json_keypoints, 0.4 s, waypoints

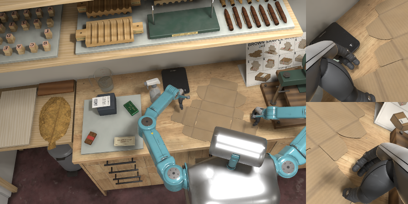R 440 -282 49, -16 24 -96, 96 -20 -22, 39, tips 15 20 124, 21 74 125, 4 74 125. L 608 124 77, -25 -16 -96, -96 20 21, 70, tips 15 -5 124, 21 -89 126, 4 -89 125. Base. Camera -374 266 1676, 54 2 -84, -9 -99 -8
{"right": {"points": [460.0, -311.5, 164.0, 412.0, -276.4, 55.7, 468.7, -288.4, 42.9], "thumb": [15.4, 19.8, 124.4], "index": [21.1, 74.2, 125.1], "middle": [4.2, 74.1, 125.1]}, "left": {"points": [637.9, 142.9, 191.9, 565.4, 132.9, 86.7, 651.5, 115.1, 67.6], "thumb": [15.2, -4.5, 124.2], "index": [20.9, -89.4, 125.5], "middle": [3.6, -89.5, 125.0]}, "base": [0.0, 0.0, 0.000]}

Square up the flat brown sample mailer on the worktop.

{"right": {"points": [460.1, -313.3, 152.3, 412.7, -277.1, 44.0, 469.9, -289.5, 31.4], "thumb": [15.4, 19.0, 124.7], "index": [21.0, 73.9, 125.2], "middle": [4.1, 73.6, 124.7]}, "left": {"points": [638.6, 141.9, 156.6, 566.0, 132.1, 51.4, 652.5, 113.5, 32.3], "thumb": [15.3, -3.8, 123.8], "index": [20.9, -89.6, 125.5], "middle": [3.7, -89.6, 125.0]}, "base": [-0.1, 0.2, 0.000]}
